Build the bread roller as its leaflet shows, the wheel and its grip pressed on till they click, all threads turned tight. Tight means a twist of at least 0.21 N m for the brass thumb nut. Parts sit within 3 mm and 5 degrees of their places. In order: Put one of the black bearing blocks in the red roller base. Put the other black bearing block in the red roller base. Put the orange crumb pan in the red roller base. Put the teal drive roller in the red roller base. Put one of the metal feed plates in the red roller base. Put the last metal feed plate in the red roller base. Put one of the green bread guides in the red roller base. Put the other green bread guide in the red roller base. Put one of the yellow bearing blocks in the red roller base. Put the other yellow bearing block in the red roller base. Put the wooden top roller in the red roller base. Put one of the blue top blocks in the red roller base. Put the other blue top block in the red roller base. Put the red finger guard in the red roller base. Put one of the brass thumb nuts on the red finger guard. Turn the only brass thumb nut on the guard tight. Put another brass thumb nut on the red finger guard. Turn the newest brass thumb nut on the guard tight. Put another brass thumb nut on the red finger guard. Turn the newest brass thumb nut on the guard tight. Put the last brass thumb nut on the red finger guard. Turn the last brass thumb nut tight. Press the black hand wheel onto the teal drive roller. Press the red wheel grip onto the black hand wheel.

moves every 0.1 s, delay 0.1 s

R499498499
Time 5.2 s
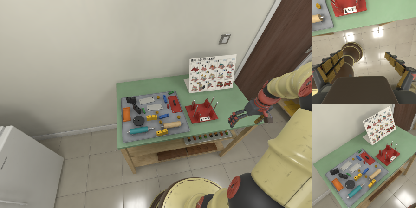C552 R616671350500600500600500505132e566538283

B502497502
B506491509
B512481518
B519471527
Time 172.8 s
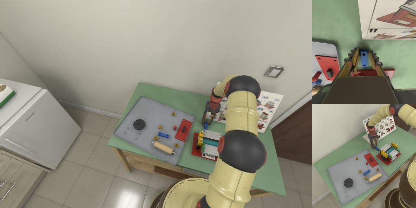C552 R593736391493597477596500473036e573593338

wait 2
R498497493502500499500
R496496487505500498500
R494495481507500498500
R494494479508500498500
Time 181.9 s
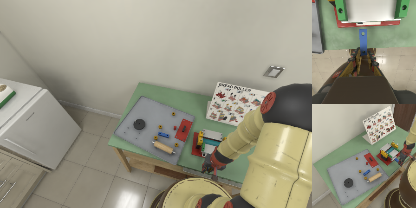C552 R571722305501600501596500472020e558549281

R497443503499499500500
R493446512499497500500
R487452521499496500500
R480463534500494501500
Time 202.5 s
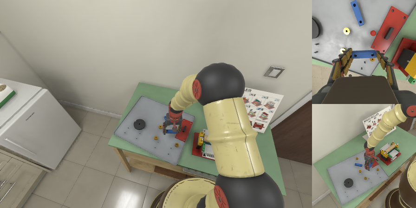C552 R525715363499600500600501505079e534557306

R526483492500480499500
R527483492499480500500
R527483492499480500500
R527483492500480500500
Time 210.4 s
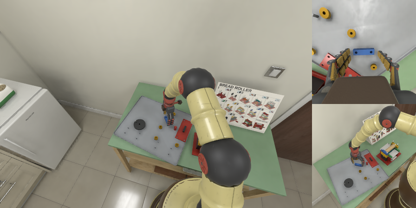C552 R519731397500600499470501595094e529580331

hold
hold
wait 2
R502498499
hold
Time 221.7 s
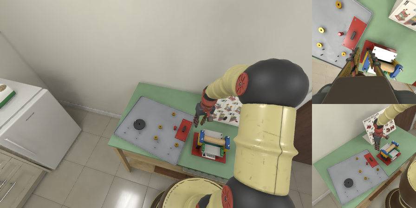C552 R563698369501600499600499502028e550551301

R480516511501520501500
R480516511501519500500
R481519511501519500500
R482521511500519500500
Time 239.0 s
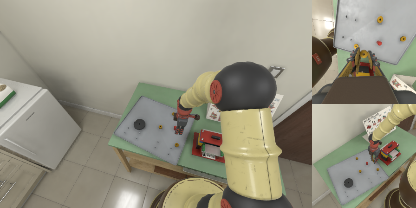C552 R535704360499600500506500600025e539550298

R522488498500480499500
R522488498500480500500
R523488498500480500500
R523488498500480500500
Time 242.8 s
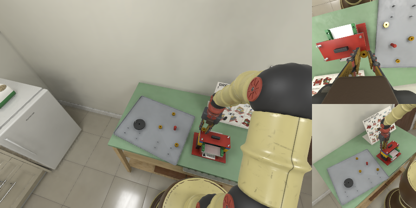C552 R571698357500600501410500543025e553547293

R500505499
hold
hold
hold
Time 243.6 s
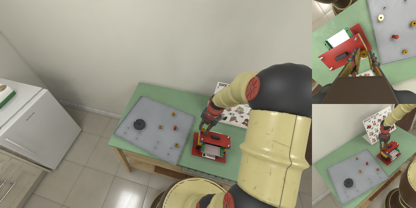C552 R571700357501600501440499580025e553548294

R501499500501557501500
R501499500501557501500
R501499499501557500500
R501499499501557501500
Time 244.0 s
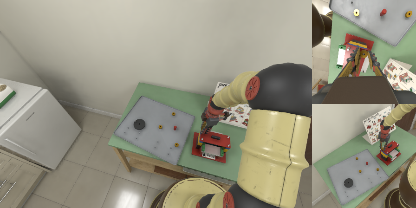C552 R571700358501600501514499599025e554548294

R501499499501557501500
R501499499501557501500
R501499499501556500500
R501499499501556500500
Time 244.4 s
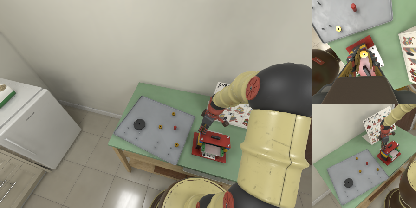C552 R571700357501600501580499560025e554548294

R501499499501557500500
R501500499501557501500
R501500499501557501500
R501500499501557501500
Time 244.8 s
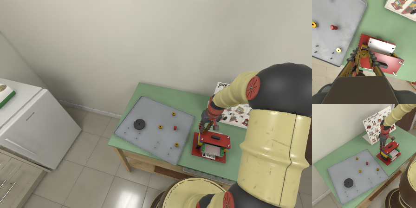C552 R572700358501600501599500485025e554548294

R500500499501557501500
R500500498501557501500
R500500498501557501500
R500500499501557501500
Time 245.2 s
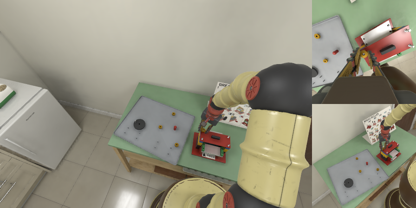C552 R572700357501600501559500419025e554548294

R500500499501556501500
R500500499501556501500
R500500499501557501500
R500500499501557501500
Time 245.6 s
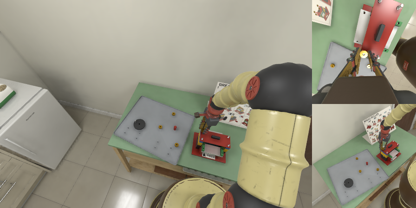C552 R571700357501600501485501401025e554548294

R500500499501557501500
R500500499501557500500
R500500499501557500500
R500500499501557500500
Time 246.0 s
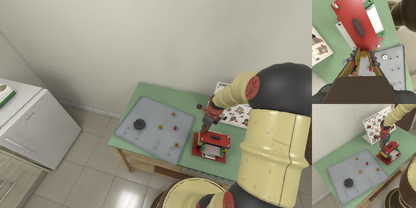C552 R571700357501600501419501441025e554548294

R500500499501557500500
R500500499501553500511
R500500499501535500500
hold
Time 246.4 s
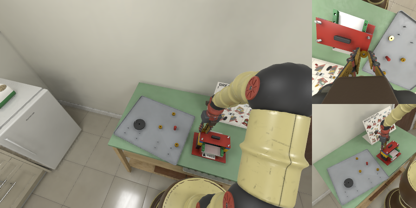C552 R571700357501600501400501506025e554548294

R500500499500502500500
hold
hold
hold
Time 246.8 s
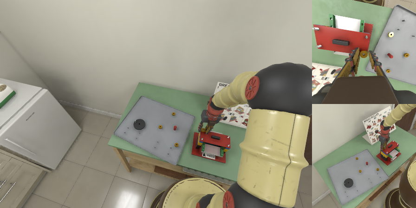C552 R571700357501600501400501508036e554548294

hold
R500498499500496500500
R501498499500477500500
R501498499500456500500
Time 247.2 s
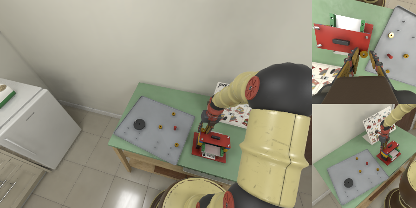C552 R571700357501600501400501496036e554548294

R501498499500444500500
R500498499500441499500
R500498499500441499500
R500498499500441499500
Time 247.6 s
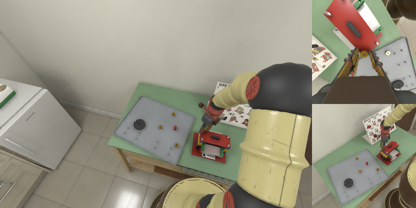C552 R571700357501600501433502426036e554548294

R500498499500441500500
R500499499499441500500
R500499499499441500500
R500499499500441499500
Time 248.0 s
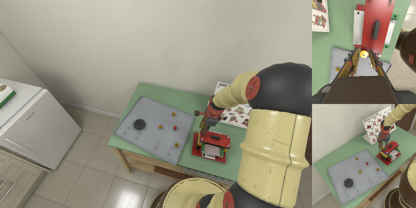C552 R571700357501600501508501400036e554548294

R500498499500441499500
R500498498500440499500
R500498499500440500500
R500499499500441500500
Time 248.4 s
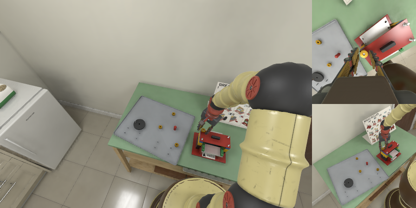C552 R571700357501600502579500439036e554548294

R500499500500441499500
R500499499500441499500
R500499499499441499500
R500498498499441499500
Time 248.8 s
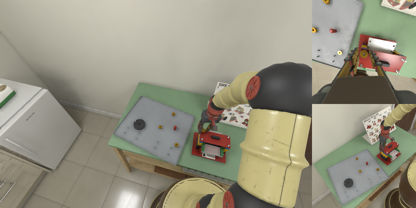C552 R571700357501600501599499516036e554548294

R500498499500441499500
R500499499500441500500
R500499499500441500500
R500499499500441499500
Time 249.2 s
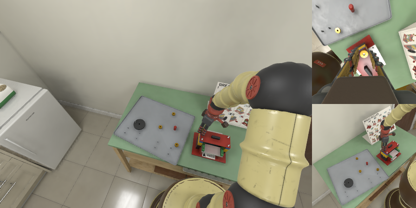C552 R571700357500600501556499583036e554548294

R500498499500441499500
R500498499500440499500
R500498499500440500500
R500499499499441499500
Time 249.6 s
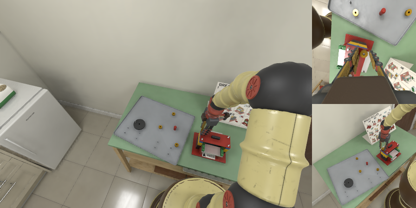C552 R571700357501600502476499597036e554548294

R500499499499441499500
R500499499500445499500
R500499498500464500500
R500498498500485500500
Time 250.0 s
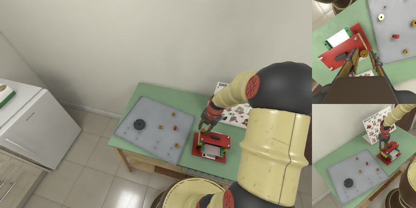C552 R571700357501600501419500559036e554548294

hold
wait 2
R500499499500500500464
hold
hold
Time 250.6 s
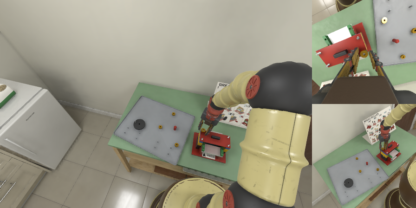C552 R571700357501600501417500556036e554548294

hold
hold
hold
hold
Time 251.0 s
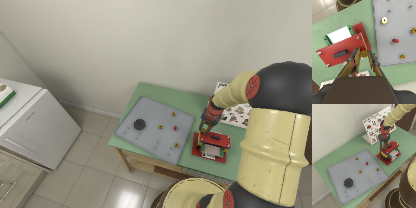C552 R571700357501600501417500556025e554548294

hold
hold
hold
R500498499500512500500
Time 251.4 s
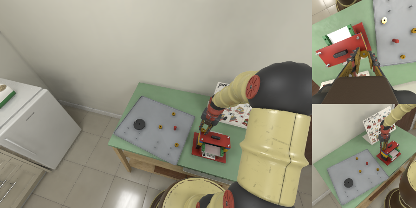C552 R571700357501600501417500557025e554548294

R500499499501534501500
R500499499501552501500
R500499499501558501500
R500499499501559501500
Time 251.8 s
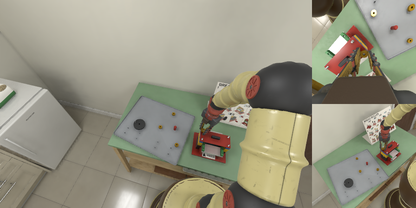C552 R571700357501600501464499593025e554548294

R500499499501559501500
R500499499501560501500
R500499499501560501500
R500499499501559501500
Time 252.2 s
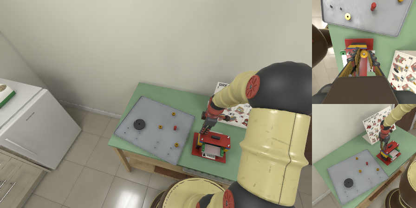C552 R571700357501600501544499590025e554548294

R500499499501559500500
R500499499501559500500
R500499499501559501500
R500499499501559501500
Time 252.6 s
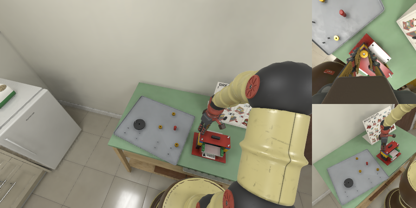C552 R571700357501600501596499529025e554548295

R500499499501559500500
R500499499501559500500
R501499499501559501500
R501499499501560501500
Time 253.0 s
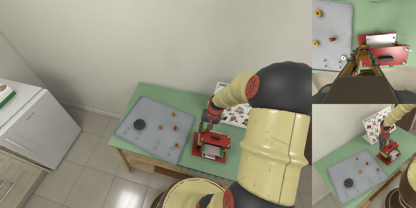C552 R571700357501600501587500450025e554548295

R501499499501560501500
R501499499501559500500
R501499499501559500500
R501499499501559501500
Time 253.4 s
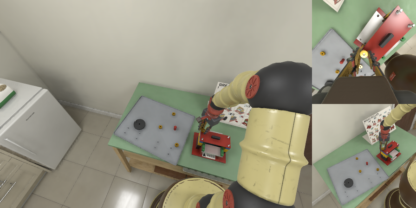C552 R571700357501600501522500403025e554548295

R501499499501559501500
R501499499501559500500
R501499499501559500500
R501499499501559500500
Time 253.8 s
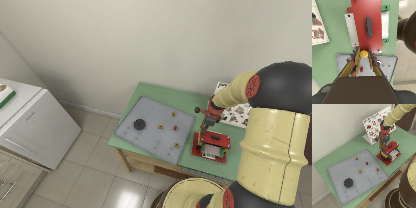C552 R571700357500600501444501417025e554548295

R501499499501559500500
R501499499501559500500
R500499499501560500500
R500499499501547500511
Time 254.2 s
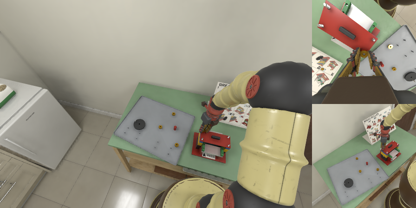C552 R571700357500600501401501485025e554548295

R500499499500525500500
hold
hold
R500498498501500500500
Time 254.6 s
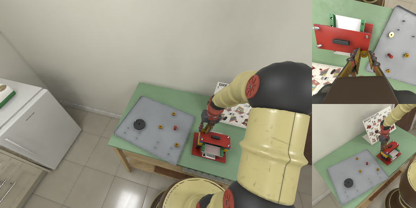C552 R571700357501600501400501507031e554548295

R500498498
hold
hold
R500499500500487500500
